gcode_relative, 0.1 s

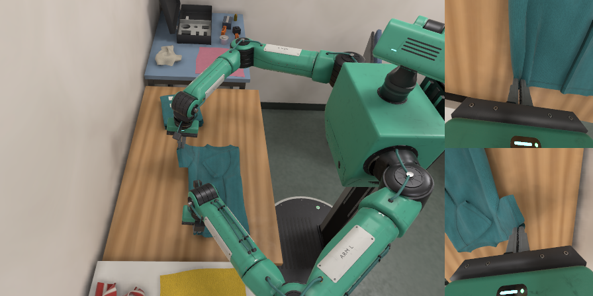R 672 -112 122, 11 0 -99, 99 0 11, 2. L 599 198 40, 10 0 -100, -99 1 -10, 4. Base. Camera 570 647 999, -5 -65 -76, -100 2 5

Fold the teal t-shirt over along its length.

T1 G91 G1 X-9.3 Y0.5 Z6.0 A-0.1 B-0.9 C-0.2 S0.0
T2 G91 G1 X-2.2 Y-0.4 Z1.5 A0.2 B-0.9 C-0.1 S5.9
